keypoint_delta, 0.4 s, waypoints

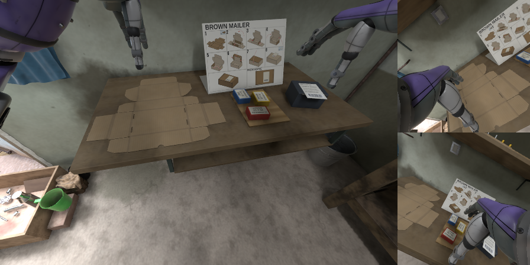R 268 147 341, -18 97 16, -17 -19 97, 96, tips 15 -12 123, 21 106 124, 4 106 125, -13 107 122. L -131 126 359, 0 100 0, 19 0 -98, 96, tips 15 12 123, 21 -106 124, 4 -106 125, -13 -107 122. Base. Camera 1245, 0 74 67, 100 0 0

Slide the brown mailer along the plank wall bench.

R510546623458501540472461530 L500500500 B500500500
